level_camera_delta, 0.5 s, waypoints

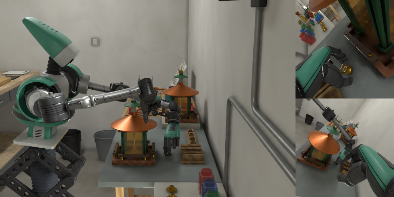R -9 416 1431, -1 94 34, 14 -34 93, 24, tips 15 20 124, 15 74 125, 6 43 74, -10 40 66, -21 39 59. L 95 677 1699, 0 100 0, 21 0 98, 49, tips 15 -15 124, 24 -79 125, 6 -78 125, -10 -40 66, -22 -39 60. Base. Camera 700, 0 23 97, 100 1 0

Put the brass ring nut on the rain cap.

R500500500500500500501t500500500i500499500m500500500r500500500l500500500 L500507500500500500492t500495500i500505500m500505500r500500500l500501499 B500500500
